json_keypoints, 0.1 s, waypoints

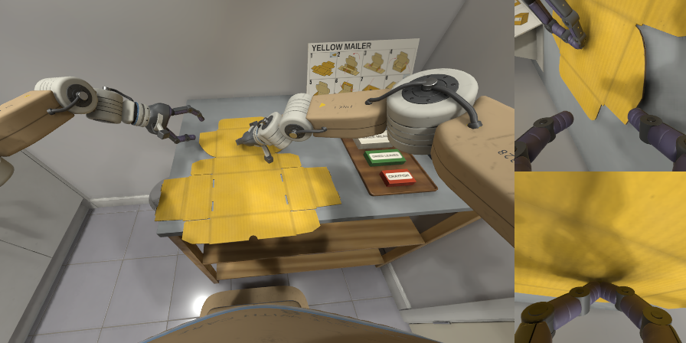R 615 -2 837, 65 34 -67, -47 88 0, 0, tips 0 -6 145, 0 4 146. L 620 152 890, 38 -69 -62, -30 54 -79, 53, tips 0 35 146, 0 -34 147. Base. Head -5 52. Camera 102 -5 1304, 62 -5 -79, -8 -100 0
{"right": {"points": [536.3, -43.6, 917.4, 619.6, -11.3, 836.6, 610.2, 6.4, 836.5], "thumb": [0.0, -5.6, 145.0], "index": [0.0, 4.0, 145.9]}, "left": {"points": [574.5, 234.6, 963.5, 609.1, 171.3, 861.0, 631.2, 132.4, 918.3], "thumb": [0.0, 35.2, 146.2], "index": [0.0, -34.1, 146.8]}, "base": [0.0, 0.0, 0.000], "head": [-0.079, 0.901]}

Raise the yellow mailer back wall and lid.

{"right": {"points": [535.1, -41.6, 912.7, 616.7, -8.8, 830.5, 607.3, 8.8, 830.6], "thumb": [0.0, 20.3, 129.6], "index": [0.0, -32.1, 119.2]}, "left": {"points": [575.6, 235.3, 963.5, 609.8, 171.5, 861.2, 631.4, 132.7, 918.1], "thumb": [0.0, 34.8, 146.4], "index": [0.0, -34.8, 146.0]}, "base": [0.0, -0.1, 0.000], "head": [-0.063, 0.898]}
